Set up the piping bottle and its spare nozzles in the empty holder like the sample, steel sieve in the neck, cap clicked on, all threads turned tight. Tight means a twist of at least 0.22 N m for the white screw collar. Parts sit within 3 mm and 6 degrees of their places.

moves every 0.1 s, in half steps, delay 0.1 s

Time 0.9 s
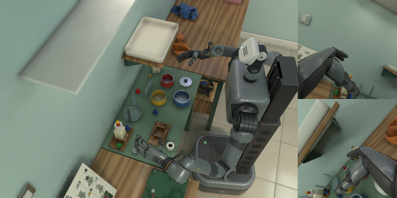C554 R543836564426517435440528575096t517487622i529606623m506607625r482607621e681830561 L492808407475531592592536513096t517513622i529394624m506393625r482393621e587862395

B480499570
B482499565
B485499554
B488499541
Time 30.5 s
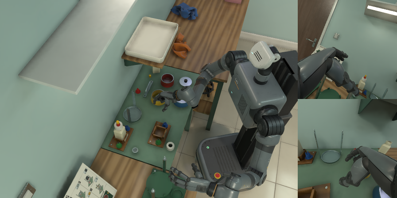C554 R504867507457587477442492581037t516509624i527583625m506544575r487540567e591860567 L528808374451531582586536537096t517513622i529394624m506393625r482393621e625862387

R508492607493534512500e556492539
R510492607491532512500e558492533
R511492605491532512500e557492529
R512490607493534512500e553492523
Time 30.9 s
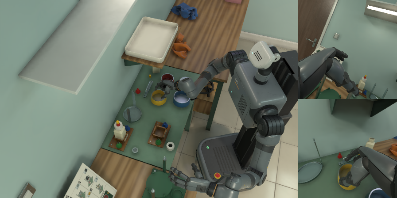C554 R505865531445582483463494593037t516509624i527583625m506544575r487540567e604858574 L528808374451531582585536538096t517513622i529394624m506393625r482393621e625862387

R513488605493532512500e551492517
R513488605491532512500e551494513
R517488605491534512500e546494508
R519486603491534512500e542496504
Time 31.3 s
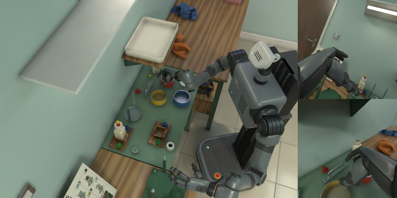C554 R507862554435576493487498599037t516509624i527583625m506544575r487540567e615856578 L528808374451531582585536538096t517513622i529394624m506393625r482393621e625862387

R521484603491534512500e538498500
R519484601491534512500e530500496
R517486597491534512500e522502493
R510490587491530510500e510504493
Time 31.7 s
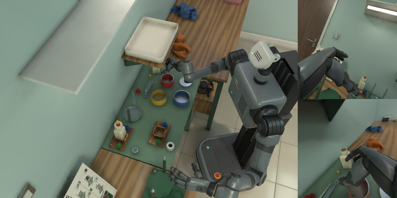C554 R511858577428570505512506599037t516509624i527583625m506544575r487540567e622856577 L528808374451531582585536538096t517513622i529394624m506393625r482393621e625862387

R502494568494524508500e498504494
R496498548496518506500
R493502528498510504500
R491502514500506502500
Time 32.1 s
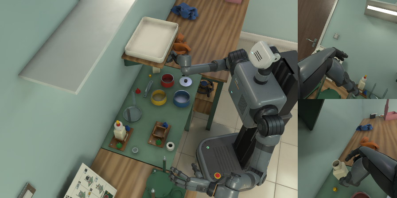C554 R511857590426566513527512596037t516509624i527583625m506544575r487540567e621857576 L528808374451531582585536538096t517513622i529394624m506393625r482393621e626862387

hold
hold
hold
hold
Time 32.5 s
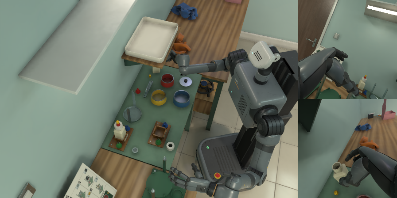C554 R511858591426566514529512595037t516509624i527583625m506544575r487540567e620857576 L528808374451531582585536538096t517513622i529394624m506393625r482393621e626862387

R483498515t501503500i500496500
R469500526
R463512526t500499500i500500499
R465524518t500503500i500496500m500500499r500500499
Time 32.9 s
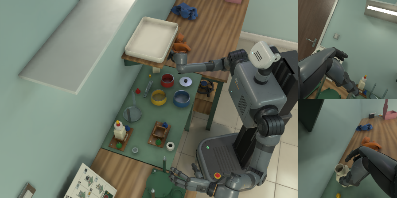C554 R506858595426566514529512595034t517512624i527580625m506544575r487540567e617857576 L528808374451531582585536538096t517513622i529394624m506393625r482393621e626862387

R476524509t500501500i500499500m500499500r500500501e486498503
R484518503t500501500i500498500m500500499r500500501
R492510500t500501500i500501500m500500501r500500501
R498504500
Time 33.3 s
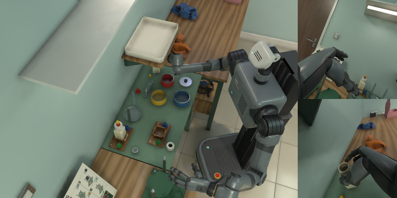C554 R501863597426566514529512595032t517513624i526579625m506544574r487540567e613857577 L528808374451531582585536538096t517513622i529394624m506393625r482393621e626862387

Rr500500499
hold
R500500500
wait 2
Rt500503500i500497500
R500500500t500508500i499492500
Rt500512500i499488500
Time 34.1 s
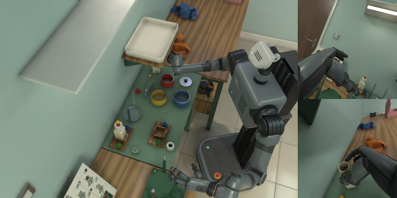C554 R501863597426566514529512595030t517515624i526578625m506544575r487540566e613857577 L528808374451531582585536538096t517513622i529394624m506393625r482393621e625862387

Rt500501500i500498500m500500499
Rt500507499i499492499m500500498r500500499
Rt501516496i499484495m500500497r500500497
Rt502527492i498474491m500500497
